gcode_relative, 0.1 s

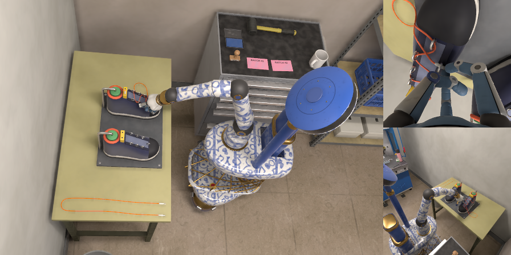R 594 -78 121, 51 -16 -85, 16 98 -9, 12, tips 0 28 102, 7 0 134, -7 0 134. Base. Camera 626 930 1962, -14 -44 -89, -99 -2 17

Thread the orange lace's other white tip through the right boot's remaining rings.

G91 G1 X-3.9 Y12.7 Z1.5 A-0.8 B2.1 C2.5 S8.7
